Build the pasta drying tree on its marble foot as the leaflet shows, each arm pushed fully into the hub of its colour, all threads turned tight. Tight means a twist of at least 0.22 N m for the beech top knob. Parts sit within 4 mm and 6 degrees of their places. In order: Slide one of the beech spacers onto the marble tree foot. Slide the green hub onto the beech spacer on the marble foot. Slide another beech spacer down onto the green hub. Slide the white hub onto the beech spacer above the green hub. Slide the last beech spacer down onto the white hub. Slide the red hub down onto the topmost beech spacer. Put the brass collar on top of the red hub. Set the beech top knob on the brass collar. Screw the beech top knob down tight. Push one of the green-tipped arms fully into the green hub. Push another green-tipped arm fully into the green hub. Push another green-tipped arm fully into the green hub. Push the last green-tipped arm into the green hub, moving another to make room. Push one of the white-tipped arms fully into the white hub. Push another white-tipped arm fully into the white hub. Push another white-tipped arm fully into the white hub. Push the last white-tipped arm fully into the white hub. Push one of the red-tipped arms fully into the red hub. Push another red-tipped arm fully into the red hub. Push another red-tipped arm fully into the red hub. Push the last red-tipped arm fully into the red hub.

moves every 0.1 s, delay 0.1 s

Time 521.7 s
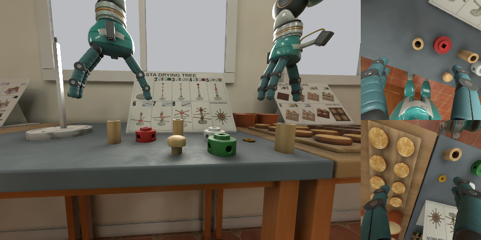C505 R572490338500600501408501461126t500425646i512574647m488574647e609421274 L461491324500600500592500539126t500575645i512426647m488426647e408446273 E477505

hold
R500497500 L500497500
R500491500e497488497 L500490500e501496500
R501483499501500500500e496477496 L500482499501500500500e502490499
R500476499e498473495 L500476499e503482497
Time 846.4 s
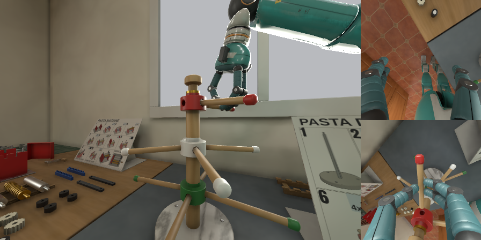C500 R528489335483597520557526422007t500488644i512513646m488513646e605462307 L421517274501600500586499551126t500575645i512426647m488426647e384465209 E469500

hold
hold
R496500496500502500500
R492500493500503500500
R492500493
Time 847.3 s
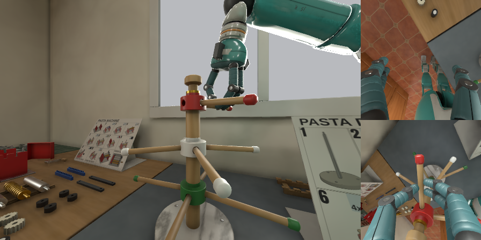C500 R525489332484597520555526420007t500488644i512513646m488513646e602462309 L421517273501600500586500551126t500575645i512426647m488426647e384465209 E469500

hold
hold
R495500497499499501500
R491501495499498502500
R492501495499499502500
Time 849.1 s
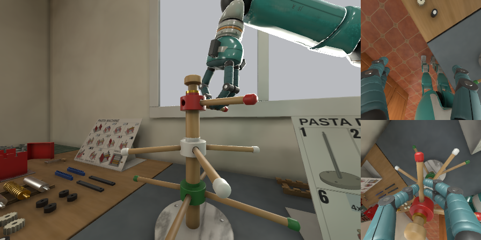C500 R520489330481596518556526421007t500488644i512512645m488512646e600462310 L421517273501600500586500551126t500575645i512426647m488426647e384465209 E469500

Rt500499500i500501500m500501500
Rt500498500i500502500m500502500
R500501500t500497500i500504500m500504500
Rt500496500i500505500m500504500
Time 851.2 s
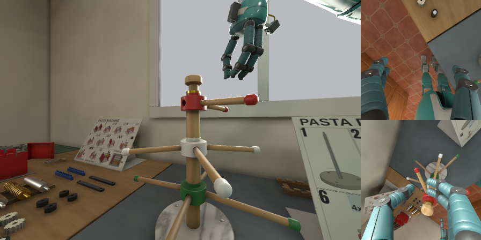C500 R536469329483595528514530406023t500479645i512520647m488519646e606453303 L421517273501600500586499551126t500575645i512426647m488426647e384465209 E469500

R556511509501538510500
R554520509499535510500
R552523509499532509500
R550527509498529509500
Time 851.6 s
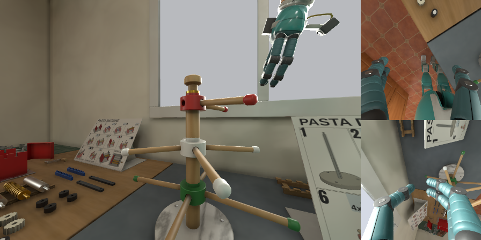C500 R561474332488592537456529415023t500479645i512520647m488519646e625451281 L421517274501600500586499551126t500575645i512426647m488426647e384465209 E469500

R549530509496527509500
R548532510495526508500e510497465
R547533510494525507500e506499474
R546535509494524506500e503498481
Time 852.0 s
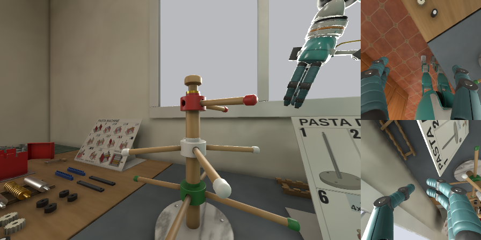C500 R583488337491593536422516439023t500479645i512520647m488519646e633449260 L421517274501600500586499551126t500575645i512426647m488426647e384465209 E469500

R545536509493524506500e501498488
R544536509493523505500e500498496
R544539509492523504500e499499503
R543539509491523504500e498500510
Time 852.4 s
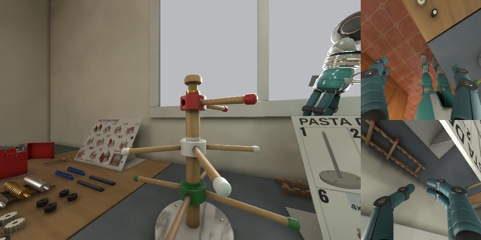C500 R603504340494596528405503470023t500479645i512520647m488519646e634448255 L421516273501600500586499551126t500575645i512426647m488426647e384465209 E469500

R541540509490522503500e498502516
R540542508490522502500e497505521
R539542508490522501500
R538544508490523500500
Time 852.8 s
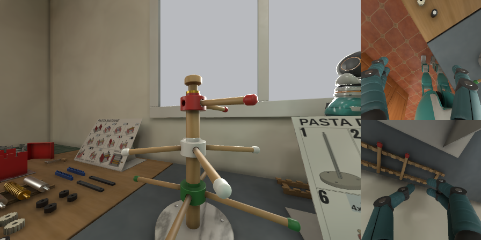C500 R621522344496599514400496504023t500479645i512520647m488519646e633449262 L421517274501600500586499551126t500575645i512426647m488426647e384465209 E469500

R535543508490524499500
R525536505492520498500
R514526503495515498500
R506515501498509499500
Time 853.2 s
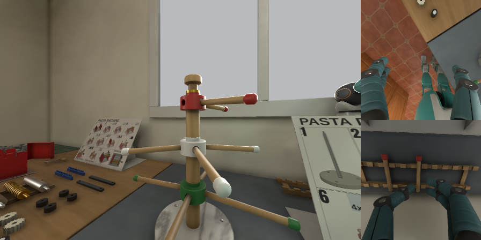C500 R634539346499600501407499536023t500479645i512520647m488519646e630454275 L421516273501600500586500551126t500575645i512426647m488426647e384465209 E469500

R502507500499504499500
R501502500
hold
hold
hold
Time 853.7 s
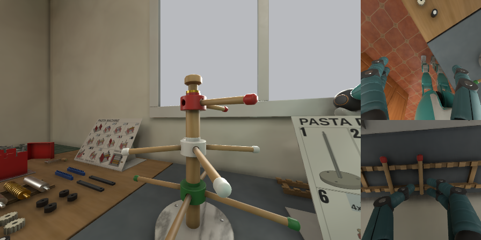C500 R635542346500600500409501542023t500479645i512520647m488519646e629456278 L421516273501600500586499551126t500575645i512426647m488426647e384465209 E469500

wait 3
R500510500t500504500i500495500m500496500
R500521499
R500523499500501501500t500504500
R500521500i500498499m500499500
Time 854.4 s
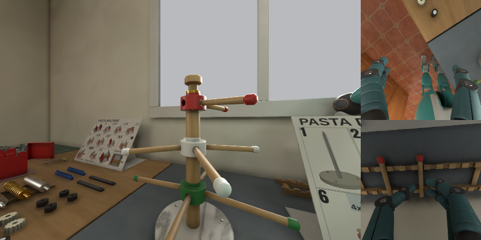C500 R635547346501600500409501541018t500481645i512517647m488517646e628457280 L421516274501600500586499551126t500575645i512426647m488426647e384465209 E469500

R500517499t500505498i500496498m500497499
R500513499t500501500i500499500m500500501
R500510500t500503499i500497500m500498500
R500507500t500505498i500496499m500496499
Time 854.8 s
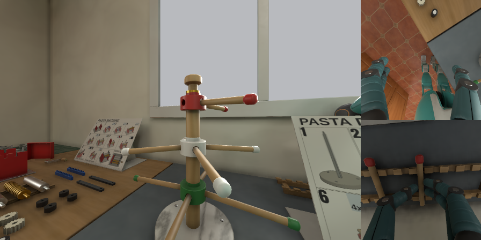C500 R635554346500600500409500542012t500485644i512513645m488515646e628459282 L421516273501600500586499551126t500575645i512426647m488426647e384465209 E469500

R500503500t500500501i500501500m500499500
R500501500t500498502i500502501m500501501
Rt500497502i500503501
hold
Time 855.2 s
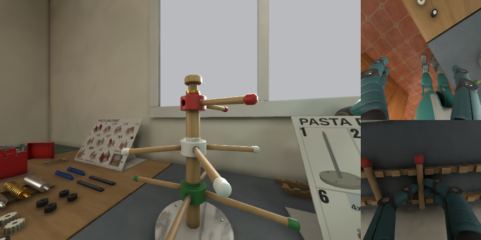C500 R635556346500600500409500542011t500485645i512514646m488514646e627460283 L421516273501600500586499551126t500575645i512426647m488426647e384465209 E469500

Ri500501500
Rt500505500i500496500m500495500
Rt500506500i500495500m500494500
Rt500506500i500495500m500494500
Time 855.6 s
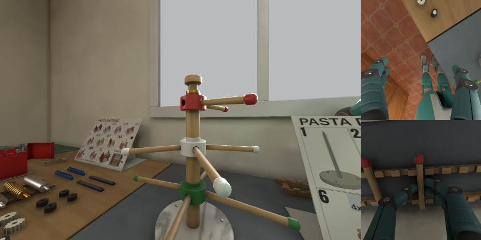C500 R635556346500600500409500542010t500486646i512514647m488513647e627460283 L421516273501600500586499551126t500575645i512426647m488426647e384465209 E469500

Rt500503499i500499500m500497499
Rt500506497i500497498m500495497
Rt500509495i500494497m500493496
Rm500492497
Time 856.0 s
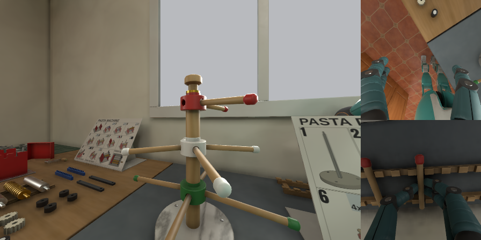C500 R635556346500600500409500542008t500487646i512513647m488512647e627460283 L421516273501600500586499551126t500575645i512426647m488426647e384465209 E469500

hold
Rt500508497
hold
hold
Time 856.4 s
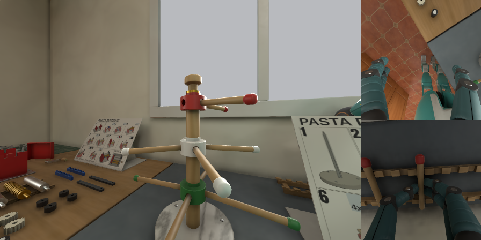C500 R635556346500600500409500542007t500488645i512513647m488512647e627460283 L421516273501600500586499551126t500575645i512426647m488426647e384465209 E469500

R500495500
R500489500500499500500
R498481499501492500500
R495474499501483501500
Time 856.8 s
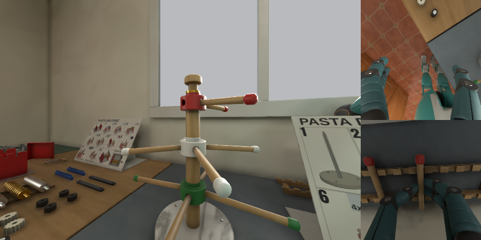C500 R635553346500600500408500540007t500488646i512512647m488512647e628459282 L421516273501600500586500551126t500575645i512426647m488426647e384465209 E469500

R485466502503471503500
R474462504506461505500
R465461507508457506500e506494483
R459463509509458506500
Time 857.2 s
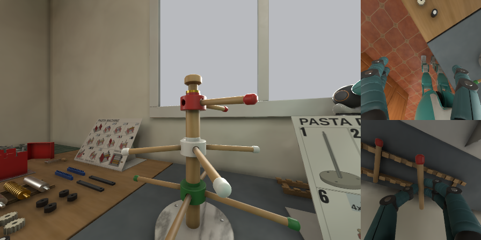C500 R627538347494600506400494493007t500488646i512512647m488512647e630454275 L421516273501600500586500551126t500575645i512426647m488426647e384465209 E469500

R456465511511460505500
R455468510512462504500
R454470510512464503500
R452472510512465502500
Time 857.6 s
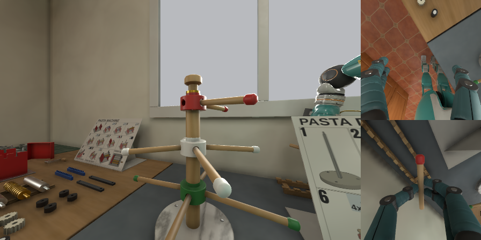C500 R607522352481597515423495436007t500488646i512512647m488512647e631453271 L421517274501600500586500551126t500575645i512426647m488426647e384465209 E469500

R451473509512465501500
R450473508512466500500
R450475508512467499500
R449476507512467499500
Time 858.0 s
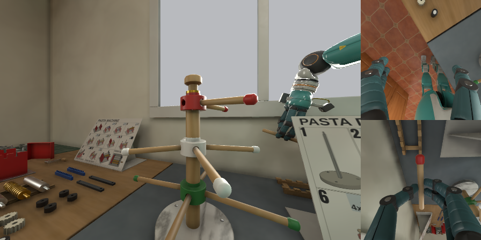C500 R585510356472594520466510406007t500488646i512512647m488512647e630453275 L421517273501600500586500551126t500575645i512426647m488426647e384465209 E469500

R449478506512468498500
R448478505512468497500
R447479504512468496500
R446480503511468495500
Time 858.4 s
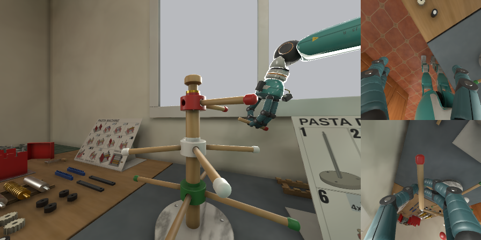C500 R562500359466591522515528405007t500488646i512512647m488512647e625455284 L421516273501600500586500551126t500575645i512426647m488426647e384465209 E469500

R446481501510468495500e474500531
R446483500510467494500e470498531
R445483498509466494500
R444489496507466493500
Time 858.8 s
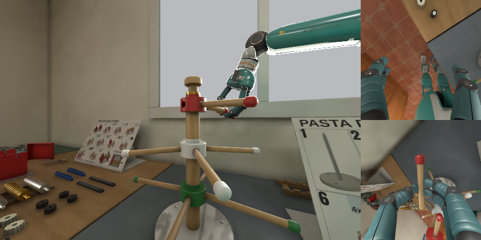C500 R537493359464592518561537430007t500488646i512512647m488512647e614456297 L421517274501600500586500551126t500575645i512426647m488426647e385465209 E469500

R445484495507465493500
R445487491506462492500
R445491488504460493500
R446494484502458493500e441495520
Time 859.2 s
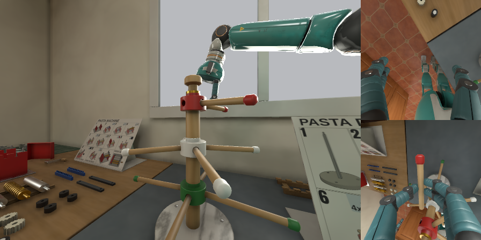C500 R513487356468595507592533478007t500488646i512512647m488512647e594455311 L421517273501600500586500551126t500575645i512426647m488426647e384465209 E469500

R452499480500457494500e445497514
R461503476499457496500e452501510
R478507479499466498500
R493508484500477501500
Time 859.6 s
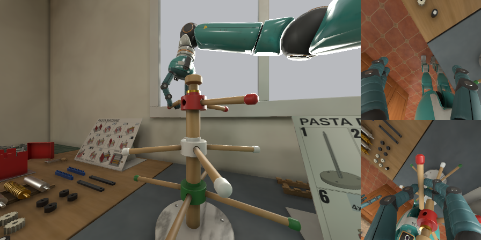C500 R494487346478597489589525538007t500488646i512512647m488512647e570454318 L421516273501600500586500551126t500575645i512426647m488426647e384465209 E469500

R500506490500487501500
R501503496500494501500
R500502498
R500501499500499500500
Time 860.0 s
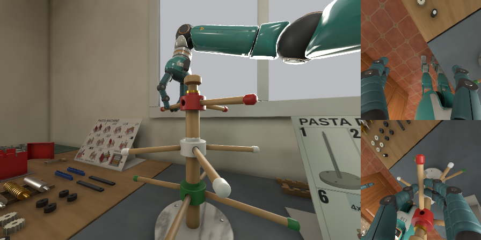C500 R493489342479597485580526554007t500488646i512512647m488512647e568456319 L421516273501600500586500551126t500575645i512426647m488426647e384465209 E469500

R500500500
hold
hold
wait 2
R502500495501499500500
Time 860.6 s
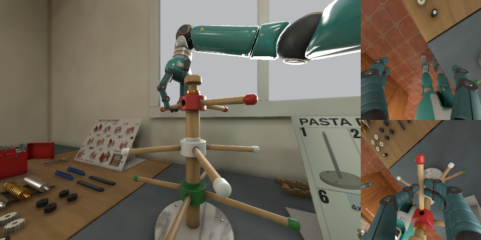C500 R493489342479597485580526554007t500488646i512512647m488512647e568456319 L421517273501600500586499551126t500575645i512426647m488426647e384465209 E469500

R505501490501498501500
R506501490
R505501493500499500500
R503500495
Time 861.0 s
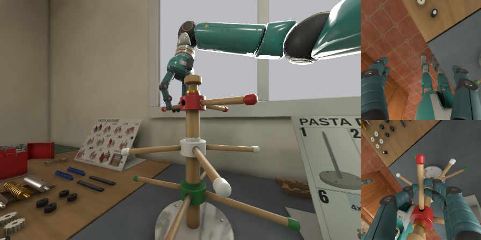C500 R495489339479597486579526556007t500488646i512512647m488512647e571456318 L421516274501600500586499551126t500575645i512426647m488426647e384465209 E469500

R502500497
hold
hold
hold
